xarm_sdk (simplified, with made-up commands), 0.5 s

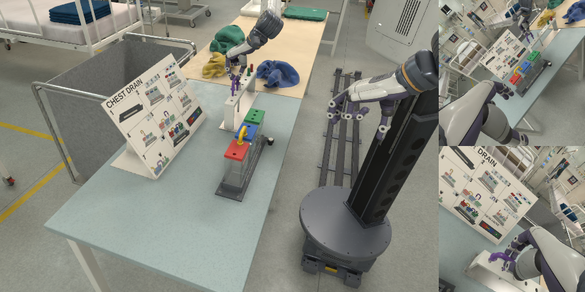R 555 -232 222, 1 1 -100, 81 -59 0, 6, tips 15 35 124, 24 57 125, 6 56 125, -10 40 61, -20 38 57. L 471 325 359, 0 0 -100, -56 83 0, 81, tips 15 2 125, 24 -95 125, 6 -95 126, -10 -40 66, -21 -38 59. Camera 902 741 724, -22 -74 -63, -96 28 0
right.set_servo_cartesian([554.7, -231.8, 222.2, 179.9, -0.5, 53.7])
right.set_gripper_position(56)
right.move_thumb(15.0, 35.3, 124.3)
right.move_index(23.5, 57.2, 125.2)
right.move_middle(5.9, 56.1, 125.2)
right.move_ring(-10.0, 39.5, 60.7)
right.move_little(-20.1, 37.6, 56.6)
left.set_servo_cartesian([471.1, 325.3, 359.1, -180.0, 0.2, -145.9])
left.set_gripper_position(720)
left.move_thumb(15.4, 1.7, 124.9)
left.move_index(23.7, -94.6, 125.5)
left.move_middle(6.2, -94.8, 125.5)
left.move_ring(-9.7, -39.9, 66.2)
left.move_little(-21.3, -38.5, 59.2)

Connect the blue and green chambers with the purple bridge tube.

right.set_servo_cartesian([561.4, -124.7, 249.0, 179.7, -0.1, 55.4])
right.set_gripper_position(0)
right.move_thumb(16.5, 49.8, 119.5)
right.move_index(22.3, 50.3, 122.5)
right.move_middle(5.8, 49.0, 122.3)
right.move_ring(-10.3, 39.7, 59.9)
right.move_little(-19.3, 37.6, 57.0)
left.set_servo_cartesian([471.5, 325.9, 358.5, -180.0, 0.1, -145.9])
left.set_gripper_position(719)
left.move_thumb(15.4, 1.6, 124.9)
left.move_index(23.6, -94.8, 125.5)
left.move_middle(6.1, -94.4, 125.5)
left.move_ring(-9.8, -39.8, 66.2)
left.move_little(-20.7, -38.6, 58.9)
